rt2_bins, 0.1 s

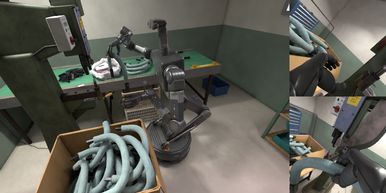R 417 -98 1156, 20 35 -92, 86 39 33, 24, tips 15 26 124, 21 66 125, 3 64 125, -13 66 121, -28 90 109. L 421 145 916, 94 -34 -6, -35 -93 -12, 52, tips 15 -13 124, 21 -80 125, 4 -80 125, -12 -81 121, -27 -82 109. Base. Camera 403 978 1494, -15 -81 -57, -97 22 -7

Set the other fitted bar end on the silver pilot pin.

0 124 124 127 123 128 138 232 128 128 128 128 128 128 128 128 128 128 128 128 128 128 128 130 122 126 127 128 121 117 128 128 128 128 128 128 128 128 128 128 128 128 128 128 128 128 128 128
